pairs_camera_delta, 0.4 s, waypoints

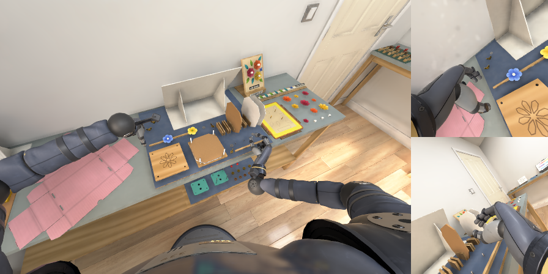R 233 2 719, -33 -74 59, 85 -50 -15, 13, tips 15 33 125, 23 61 125, 7 61 126, -10 40 66, -21 39 59. L -279 -1 671, 0 60 80, 39 74 -55, 66, tips 15 -6 125, 24 -87 125, 7 -88 125, -10 -40 66, -21 -39 60. Base. Head -8 53. Camera 679, 0 -60 -80

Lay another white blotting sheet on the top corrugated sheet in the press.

R: position x=+45 y=-65 z=+55 rotation rx=-5.2 ry=-14.9 rz=+17.8 grip=-1 thumb thumb_x=+0 thumb_y=+0 thumb_z=+0 index index_x=+0 index_y=+0 index_z=+0 middle middle_x=+0 middle_y=-1 middle_z=+0 ring ring_x=+0 ring_y=+0 ring_z=+0 little little_x=+0 little_y=+0 little_z=+0 | L: position x=+1 y=+1 z=+1 grip=+1 thumb thumb_x=+0 thumb_y=+0 thumb_z=+0 index index_x=+0 index_y=+0 index_z=+1 middle middle_x=+0 middle_y=+0 middle_z=+0 little little_x=+0 little_y=+0 little_z=+0 | head pan=+0.2 tilt=+0.0
